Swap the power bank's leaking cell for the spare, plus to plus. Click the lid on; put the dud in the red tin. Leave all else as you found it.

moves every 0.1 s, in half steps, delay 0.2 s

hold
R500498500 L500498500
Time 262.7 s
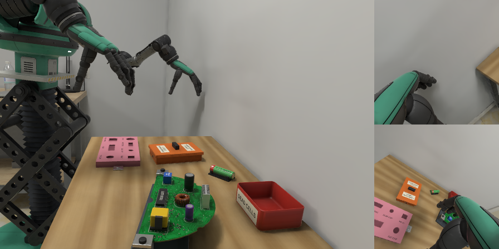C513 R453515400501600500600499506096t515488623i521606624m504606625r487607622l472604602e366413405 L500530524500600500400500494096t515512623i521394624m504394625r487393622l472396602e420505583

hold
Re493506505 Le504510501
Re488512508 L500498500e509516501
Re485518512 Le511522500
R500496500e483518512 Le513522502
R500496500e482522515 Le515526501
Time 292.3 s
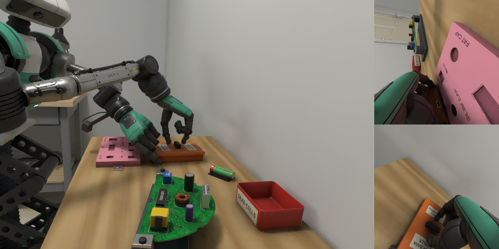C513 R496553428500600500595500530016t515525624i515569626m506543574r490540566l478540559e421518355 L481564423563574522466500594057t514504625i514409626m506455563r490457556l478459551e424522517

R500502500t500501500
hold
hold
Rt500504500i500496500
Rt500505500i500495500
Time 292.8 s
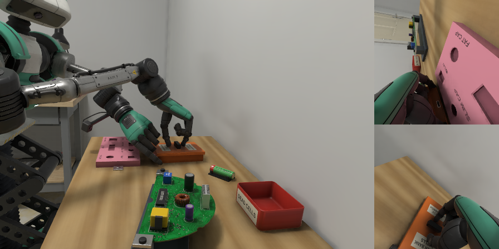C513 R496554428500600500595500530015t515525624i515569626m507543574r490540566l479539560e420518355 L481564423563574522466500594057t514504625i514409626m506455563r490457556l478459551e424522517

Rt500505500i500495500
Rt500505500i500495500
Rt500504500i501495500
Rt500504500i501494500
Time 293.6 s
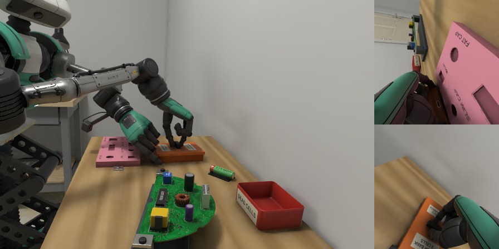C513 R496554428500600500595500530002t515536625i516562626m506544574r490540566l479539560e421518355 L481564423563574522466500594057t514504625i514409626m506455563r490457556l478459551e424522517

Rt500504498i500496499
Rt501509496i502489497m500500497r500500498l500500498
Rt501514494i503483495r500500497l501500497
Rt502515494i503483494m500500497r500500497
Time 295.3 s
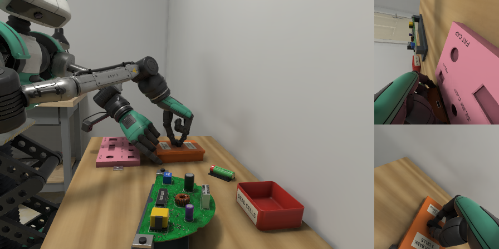C513 R496553428500600500595500530000t516540624i516561625m507544563r490541557l478541551e421518355 L481564423563574522466500594057t514504625i514409626m506455563r490457556l478459551e424522517

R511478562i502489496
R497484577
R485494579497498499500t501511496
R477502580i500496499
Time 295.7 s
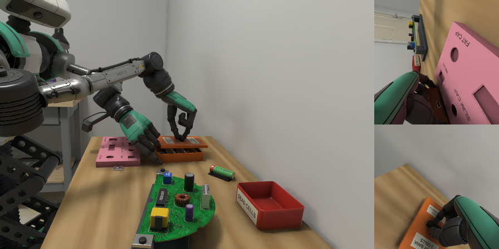C513 R499549436500600500595500530000t516539624i516561625m507545563r490543556l478542551e427520361 L481564423563574522466500594057t514504625i514409626m506455563r490457556l479459551e424522517

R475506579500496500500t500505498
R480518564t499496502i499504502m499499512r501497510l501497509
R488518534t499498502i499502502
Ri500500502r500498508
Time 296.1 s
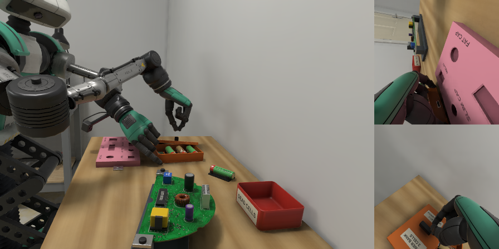C513 R495549452500600500595500532000t516545622i516556623m507545563r490543556l478542551e434523371 L481564423563574522466500594057t514504625i514409626m506455563r490457556l479459551e424522517

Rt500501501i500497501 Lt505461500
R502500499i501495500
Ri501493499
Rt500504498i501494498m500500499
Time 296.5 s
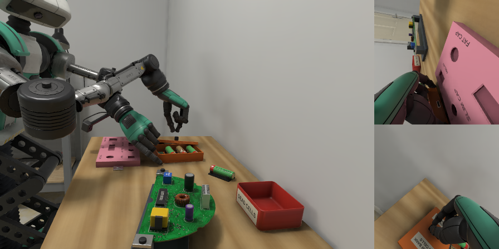C513 R494551456500600500595500532000t515542624i516557626m506544574r490540566l479539560e435524373 L481564423563574522466500594057t514504625i514409626m506455563r490457556l478459551e424522517

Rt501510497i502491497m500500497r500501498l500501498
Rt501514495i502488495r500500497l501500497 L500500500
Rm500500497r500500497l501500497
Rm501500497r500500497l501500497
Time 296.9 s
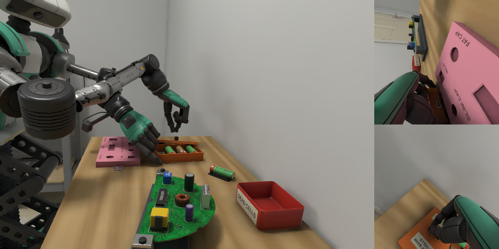C513 R494551456500600500595500532000t515543624i517554626m506544573r490540565l479539559e435524373 L481564423563574522466500594057t514504625i514409626m506455563r490457556l479459551e424522517

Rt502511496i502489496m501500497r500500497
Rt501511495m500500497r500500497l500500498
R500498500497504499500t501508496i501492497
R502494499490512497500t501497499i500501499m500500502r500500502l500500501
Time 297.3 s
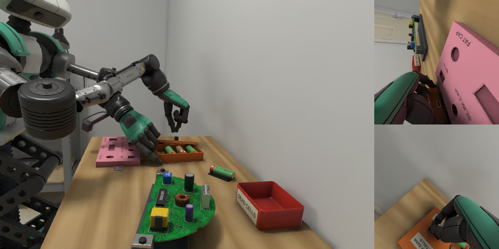C513 R494551456500600500595500532000t515544624i517553625m507544569r490540561l479539555e435524373 L481564423563574522466500594057t515504625i514409626m506455563r490457556l478459551e424522517

R503490501485520493500t500483500i499514500m500500505r500500502l500500503
R504488501480526492500t500478500i499519501m500500505r500501504
R504488501477530493500t500483500m500499504r500501504
R504492501475530494500t500492500i499507500m500500502r500500502l500500502
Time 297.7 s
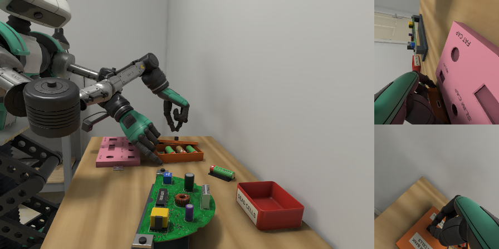C513 R494550456502600495597500525000t515539624i517557625m506544570r490540562l479539556e437524376 L481564423563574522466500594057t515504625i514409626m506455563r490457556l478459551e424522517

R504494501477528493500m500500501r500500502
R506496500479526495500i499500500l500500502
R504496501484520497500r500500501
R502498499491512499500i500499500
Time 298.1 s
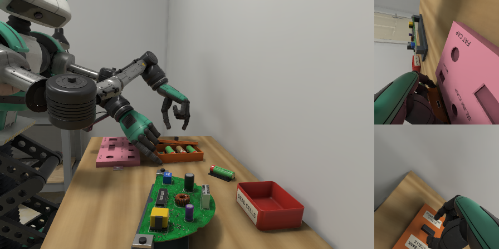C513 R495549455503598479600498506021t515522624i515572626m506544574r490540565l478539559e442522385 L481564423563574522466500594057t515504625i514409626m506455563r490457556l478459551e424522517

Rt500501501
hold
Rt500501500
hold
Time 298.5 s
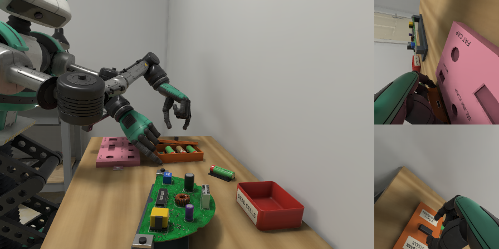C513 R496548455502596472600497496020t515522624i515572626m506544574r490541566l478539560e443521390 L481564423563574523466500594057t515504625i514409626m506455563r490457556l478459551e424522517

R501516497499500503500
R502534493498502507500
R500546489
R498542488
R499528492
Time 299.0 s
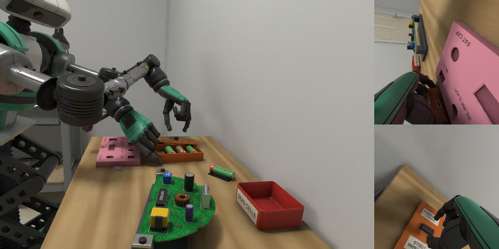C513 R496551454500596471600499495019t515523624i515572626m506544574r490540566l478539560e443522390 L481564423563574522466500594057t515504625i514409626m506455563r490457556l478459551e424522517

R499512496
hold
hold
hold
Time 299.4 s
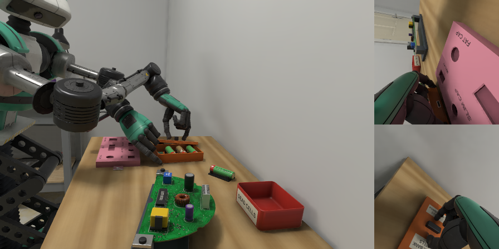C513 R496557453499596471600500495019t515523624i515571626m506544574r490540566l478539560e442524389 L481564423563574522466500594057t515504625i514409626m506455563r490457556l478459551e424522517

Rt500504500i500494500
hold
Rt500504500i500494500
Rt500504500i501493499
Ri501493499
Rt500503500i501493500
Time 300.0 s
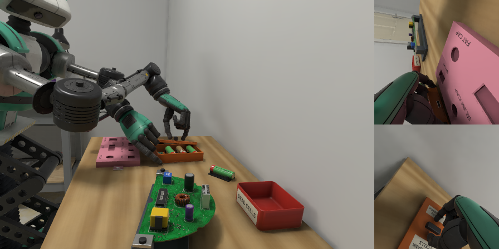C513 R496557453499596471600499495014t515527624i515568626m506544574r490540566l478539560e442524389 L481564423563574522466500594057t515504625i514409626m506455563r490457556l478459551e424522517

Rt500503500
Rt500499500i501494500
Ri501491499
Ri501490499
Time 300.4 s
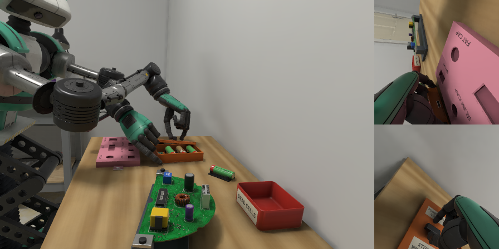C513 R496557453499596471600499495009t515529624i515564627m506544574r490540566l478539560e442524389 L481564423563574522466500594057t515504625i514409626m506455563r490457556l478459551e424522517

Ri501491499
Rt500503499
Rt501510498i502490496m500500499r500500498l501500499
Rt501516496i502485494m500500497r500500497l501500497
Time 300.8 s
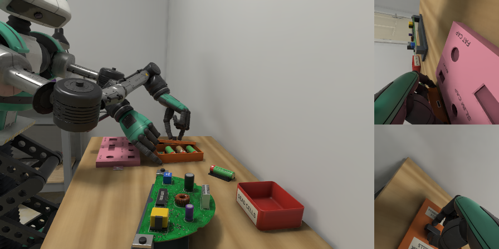C513 R496557453499596471600499495007t515528624i516556627m506544574r490540566l478539560e442524389 L481564423563574522466500594057t515504625i514409626m506455563r490457556l478459551e424522517

R500496500501498502500t501517495i502485493
R497482503503496501500m500500497r500500497l501500497e502486495
R496474506507490502500m500500497r500500497
R493478509515482499500t502515496i503485494m500500497l500500498
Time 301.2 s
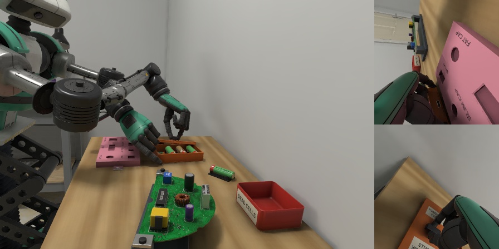C513 R496557453499596471600500496002t515531624i516553625m506544572r490540563l479539557e442524389 L481564423563574522466500594057t515504625i514409626m506455563r490457556l479459551e424522517

R493492511520476502500m500500497r500500497l500500498
R493498509522474501500
R493500509520474504500i502484493m500500497r500501497l500501498 Lt504462500i504542494
R493500511520472504500
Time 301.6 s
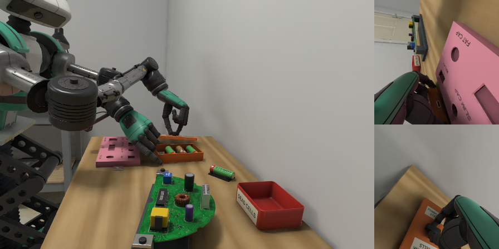C513 R495553455501598479600500506002t514532624i517553626m506544568r491540560l479539555e441523384 L481564423563574522466500594057t515504625i514409626m506455563r490457556l478459551e424522517

R495506510521474505500t503514496m500500497r499501498l500501498
R494514508519476506500
R496524506517482505500
R497534503i503485494m500501499r500501499l500501499
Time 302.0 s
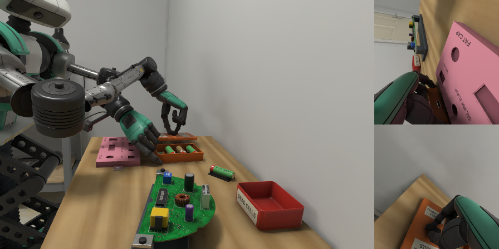C513 R494554458502600493597500525002t514531624i517553625m506544565r490541557l479540552e437525377 L481564423563574522466500594057t515504625i515410626m506455563r490457556l478459551e424522517

R498532501503496501500
hold
R500504500500500500500
R500502500
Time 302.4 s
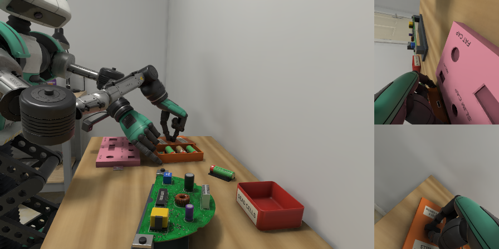C513 R493560459500600500594500533002t515531624i519553626m506545563r490542556l478541551e434527374 L481564423563574522466500594057t515504625i515410626m506455563r490457556l478459551e424522517

Rt503515495r500501500
Rt503512497i499488495
Rt501505499i499496498
Rt500499500i501500500r500499500
Rt501499500i502501500
Rt501498500i501502500
Rt500498500i500503500
Rt500495500i500507500m500500501r500500501l500500501
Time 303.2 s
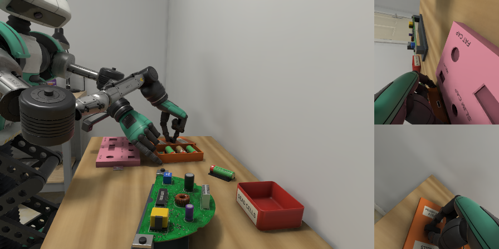C513 R493560459500600500594500533005t514529624i520553626m506545563r490542556l478542551e434528374 L481564423563574522466500594057t515504625i515410626m506455563r490457556l478459551e424522517

Rt500497500i499512500m500499505r500500503l500499504
Ri497513500m500498507r500499504l500499503
R500502500t501499500i496511500m500499507r500499507l501498505
R500500500t501503500i495507500m500500507r500499507l501498506
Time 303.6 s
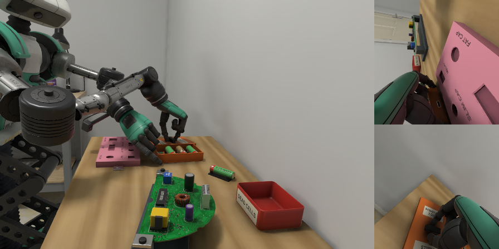C513 R493560459500600500594500533010t514526624i519558625m506544565r490542557l478541552e434528374 L481564423563574522466500594057t515504625i515410626m506455563r490457556l478459551e424522517

R500480500t501506499i498500500m500501504
R501456497t501512498i500492499m500501500r499500500l500501500
R506432481t501515496i502485497m500500497r500500497l501500497
R513426459t501512497i502487497m500500497r500500497l501500497e498464477
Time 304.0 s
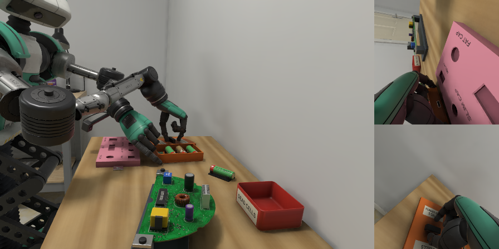C513 R493559458500600500594501533012t515528624i515568625m507543574r490540566l479539559e434527374 L481564423563574522466500594057t515504625i515410626m506455563r490457556l478459551e424522517

R521444431500502500500t499492502i499505502m500500502r500500502l500500502e485466457
R524470411m500500502r500500502
R525498402500502500500m500500502r500500502l500500502
R526512406500502500500m500500501r500500501l500500501
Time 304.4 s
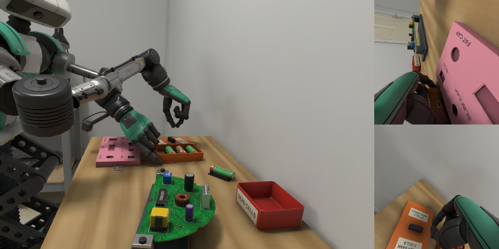C513 R495546451500600500594500533000t516539622i516556623m507544571r490540563l479539557e434521370 L481564423563574522466500594057t515504625i515410626m506455563r490457556l478459551e424522517

R520522425
R515526446500502500500
R507518472
R502508489
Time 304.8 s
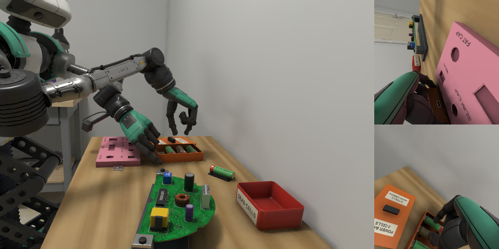C513 R500548433500600500595500531010t515529624i515564625m507544574r490540566l478539560e426520360 L481564423563574522466500594057t515504625i515410626m506455563r490457556l478459551e424522517

hold
R500500500
hold
R500510500t500502500i500498500
R500534500t501507499i501493499m500500499r500500499l501500499
